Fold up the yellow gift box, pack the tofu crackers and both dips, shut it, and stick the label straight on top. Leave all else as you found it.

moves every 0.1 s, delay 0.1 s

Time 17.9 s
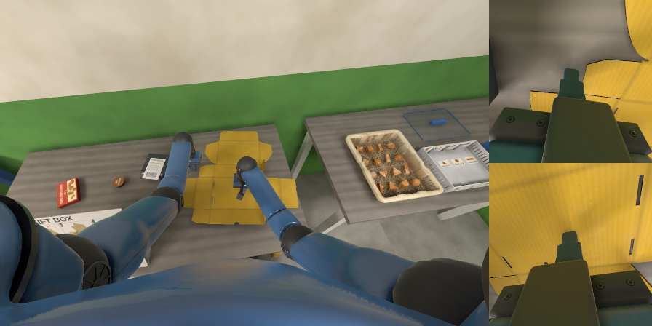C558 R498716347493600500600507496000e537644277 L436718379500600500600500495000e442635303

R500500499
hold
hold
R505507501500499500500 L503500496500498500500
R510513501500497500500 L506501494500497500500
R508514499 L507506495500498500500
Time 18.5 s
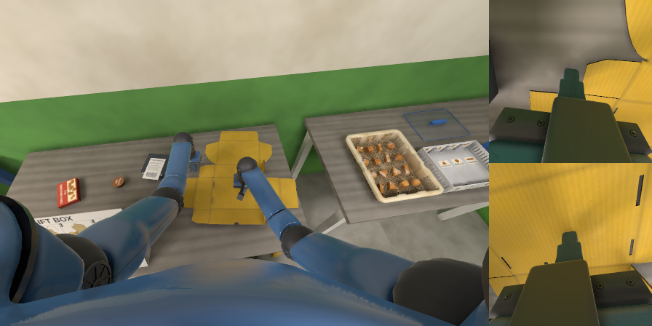C558 R498717347493600500600507496000e538644276 L437718378500600500600500496000e443636302

R504511497 L507510499
R503509497 L507508500
L507503501
L506499501
L506497501500500499500
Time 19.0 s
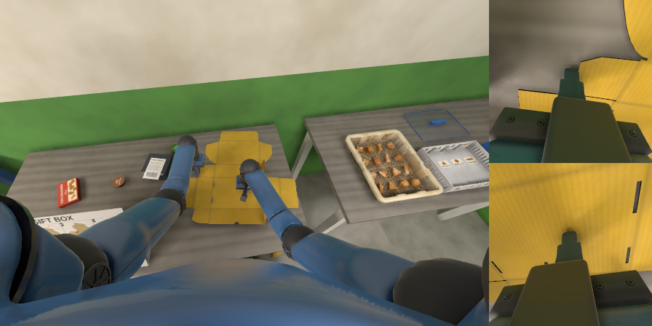C558 R501720348492600501600508498000e539644277 L440721377499600500600501498000e444636302

L505491501
L506485501500500498500
R501509498 L509481500500500492500
L513480500500500485500
L518483500499500482500
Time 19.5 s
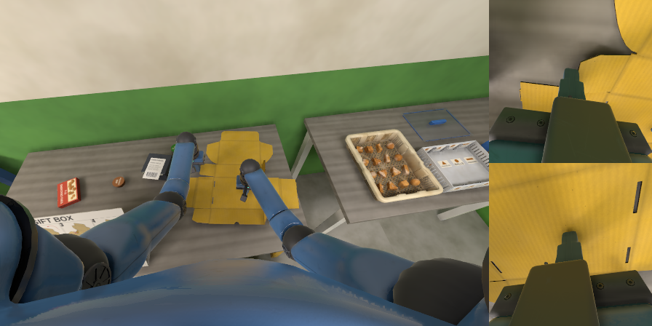C558 R501720347493600500600507498000e539644277 L442714378504600500600496499000e444638300

L522487500499501484500
L529492500500501494500
L533496500500500505500
L536498501500500509500
L537504501500500508500
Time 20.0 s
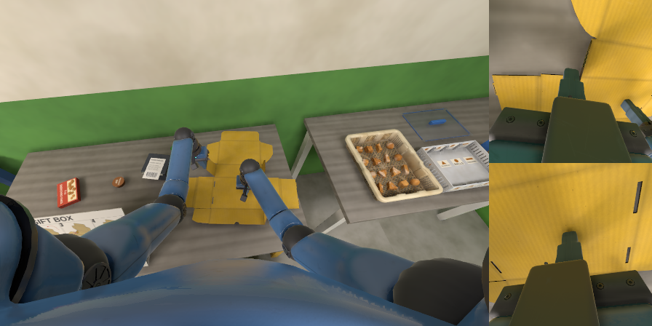C558 R501720347493600500600507498000e539644277 L454707377518598500598482498000e445639298

L531515501500500503500
L522525501500500498500
L511526501
L503522501
L500516500500500499500
